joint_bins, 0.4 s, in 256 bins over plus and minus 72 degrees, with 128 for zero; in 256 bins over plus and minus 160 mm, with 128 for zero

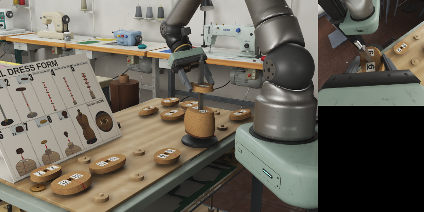R joints 83 33 14 108 -4 86 17, 142 -318 195, -21 69 -69, 98 17 -13, 66. Torso joints 570. Base. Camera 580 881 492, -24 -93 -27, -97 25 -1

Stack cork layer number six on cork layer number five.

126 138 126 129 127 117 128 139 128 128 128 128
